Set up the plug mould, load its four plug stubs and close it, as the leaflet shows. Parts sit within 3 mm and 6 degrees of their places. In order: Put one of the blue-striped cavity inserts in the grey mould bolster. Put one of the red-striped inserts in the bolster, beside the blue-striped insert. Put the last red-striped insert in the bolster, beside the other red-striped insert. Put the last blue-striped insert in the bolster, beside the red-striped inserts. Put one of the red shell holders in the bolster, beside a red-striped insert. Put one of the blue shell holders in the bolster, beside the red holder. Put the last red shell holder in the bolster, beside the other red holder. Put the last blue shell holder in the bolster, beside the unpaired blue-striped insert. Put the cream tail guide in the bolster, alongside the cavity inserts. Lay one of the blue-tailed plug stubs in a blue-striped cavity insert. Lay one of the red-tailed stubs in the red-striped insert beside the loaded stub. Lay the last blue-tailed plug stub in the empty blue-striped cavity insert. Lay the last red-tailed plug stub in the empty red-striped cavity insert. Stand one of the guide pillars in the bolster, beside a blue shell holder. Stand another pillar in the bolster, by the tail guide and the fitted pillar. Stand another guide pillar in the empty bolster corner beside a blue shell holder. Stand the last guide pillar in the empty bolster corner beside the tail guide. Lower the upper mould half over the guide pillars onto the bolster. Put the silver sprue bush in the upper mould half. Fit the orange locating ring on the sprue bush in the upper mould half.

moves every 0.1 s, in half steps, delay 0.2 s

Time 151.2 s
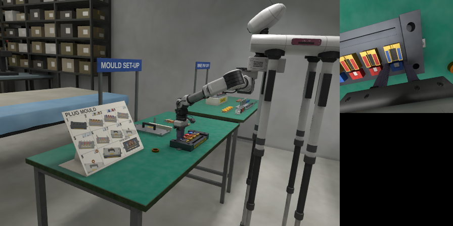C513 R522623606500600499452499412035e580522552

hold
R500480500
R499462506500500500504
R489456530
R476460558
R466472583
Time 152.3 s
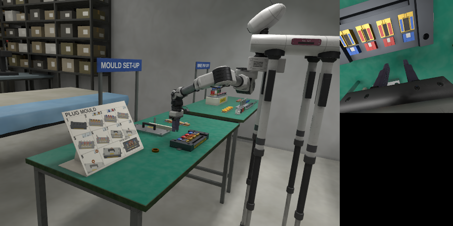C513 R513612627500600499452499412038e565519562

R460498600
R460498600503500499500
R459498599
R459498599
R460498600
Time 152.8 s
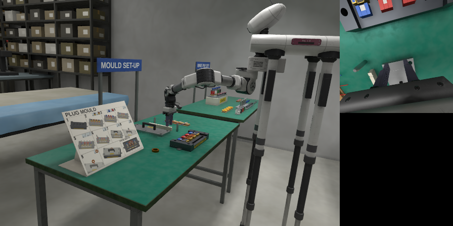C513 R503612653500600500452500412038e546523581

R460500600
R459502599
R461506596
R464514586
R471522571
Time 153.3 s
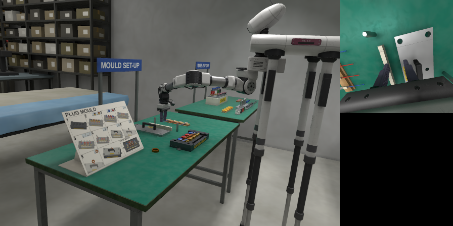C513 R492611678501600500452500412038e534527604

R483528543
R492528516
R498518503
R500506500
hold
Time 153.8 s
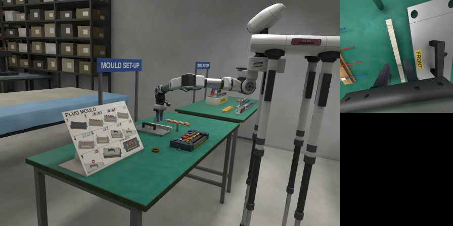C513 R485617693501600500452500412038e530533620

hold
R493516496
R488534493
R490540494
R497532498
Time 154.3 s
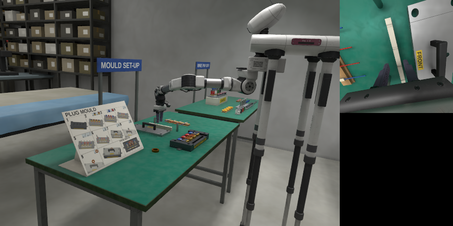C513 R485619693500600500452500412038e530534620

R500516500
R500506500
hold
R500500500499500502462
hold
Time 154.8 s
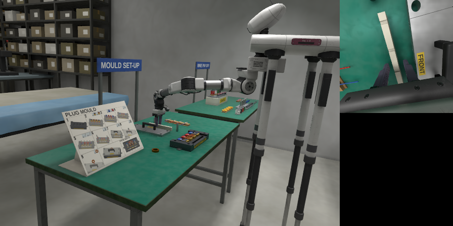C513 R484625692500600500452500412038e530538621

hold
hold
hold
hold
hold
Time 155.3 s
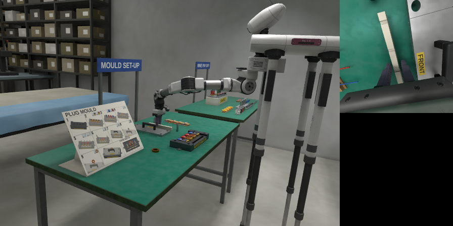C513 R484625692499600500452500412019e530538621

hold
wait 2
R500480500
R501458498501504498500
R507438488500514500500
R516432474500526500500
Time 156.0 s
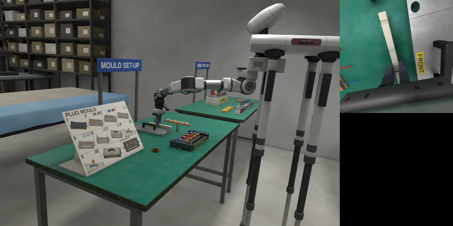C513 R484623692499600500452500412013e530537621

R531440453500534500500
R541452436501538498500
R548470424498538499500
R551482419498538499500e531484414
R554492418498538499500
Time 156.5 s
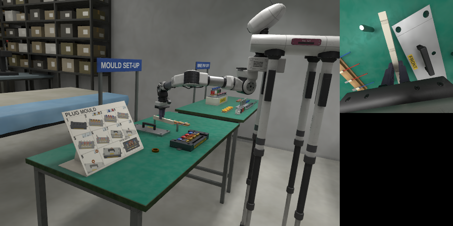C513 R491608682499600501430500428013e533527608

R554496418501538498500
R553498417501538498500
R553500417500538500500
R553500420498538499500
R553500420498538499500
